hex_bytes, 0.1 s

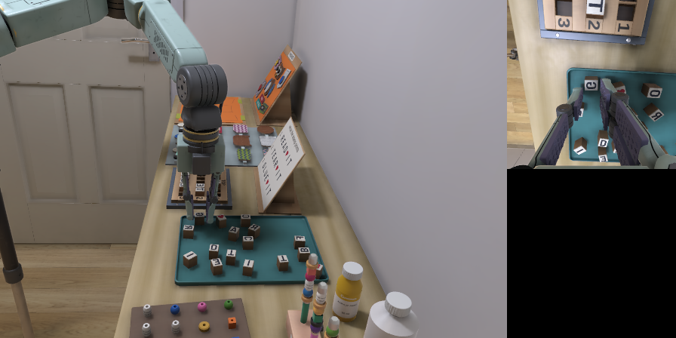R -75 451 722, 0 100 0, 99 0 14, 24. Base. Camera 493, 3 44 90, 100 -6 0

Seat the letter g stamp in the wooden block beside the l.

800802827800800800CCC800800800
